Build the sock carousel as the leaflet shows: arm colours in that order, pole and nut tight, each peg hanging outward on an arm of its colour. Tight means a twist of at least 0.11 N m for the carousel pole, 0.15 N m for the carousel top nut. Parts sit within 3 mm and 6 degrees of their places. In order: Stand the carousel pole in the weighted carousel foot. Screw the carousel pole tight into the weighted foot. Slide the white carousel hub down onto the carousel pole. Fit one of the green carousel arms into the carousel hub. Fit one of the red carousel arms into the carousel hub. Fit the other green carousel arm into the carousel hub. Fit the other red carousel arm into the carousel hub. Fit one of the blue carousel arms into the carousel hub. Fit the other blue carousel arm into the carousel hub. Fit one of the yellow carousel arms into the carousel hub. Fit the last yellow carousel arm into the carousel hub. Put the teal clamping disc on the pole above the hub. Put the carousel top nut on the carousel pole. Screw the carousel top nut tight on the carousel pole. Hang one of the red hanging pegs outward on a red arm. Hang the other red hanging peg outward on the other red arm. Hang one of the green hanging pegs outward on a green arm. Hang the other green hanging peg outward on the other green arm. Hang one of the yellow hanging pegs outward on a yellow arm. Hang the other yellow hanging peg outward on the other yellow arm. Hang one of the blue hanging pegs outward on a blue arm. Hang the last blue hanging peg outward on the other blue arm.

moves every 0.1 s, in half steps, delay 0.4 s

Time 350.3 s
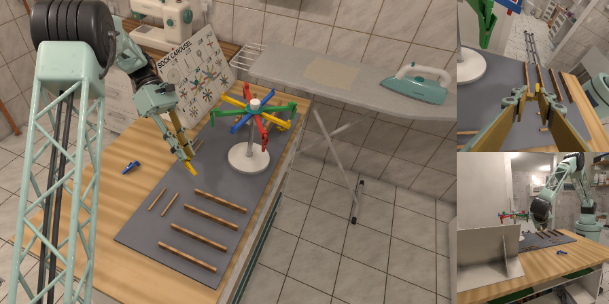C546 R470685429549559436444464425027e433566388

R594414479498482554500
R601424487501476551500
R610438494505472546500
R617448499505468542500
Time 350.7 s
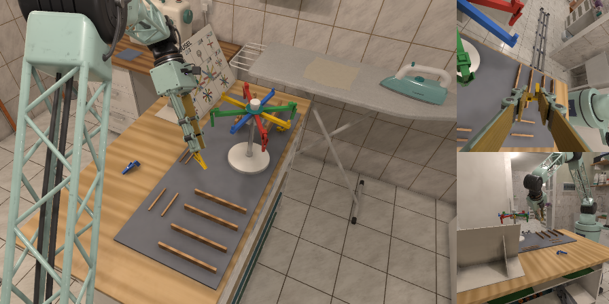C546 R482664420531573439470447421027e447545369

R622458506509464537500
R623470514510460536500
R625480521514458534500
R621494533517456533500
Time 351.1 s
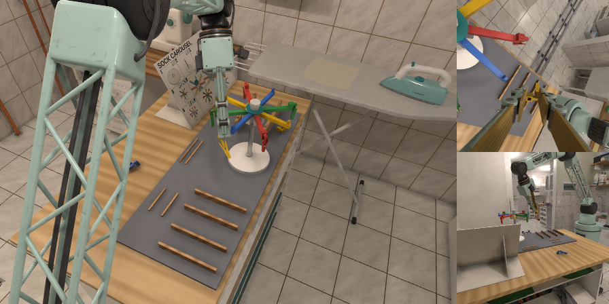C546 R501649417511582444502443418027e466537357

R612506548520454533500
R598520566524456534500
R577528574524462534500
R555536573524470528500
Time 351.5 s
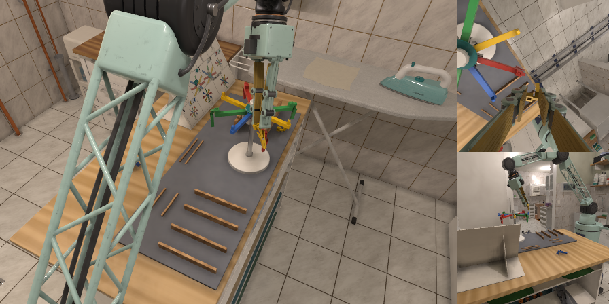C546 R530639420497588453546460421027e484540355

R530544556518480519500
R514544534511488511500
R505526516508494503500
hold
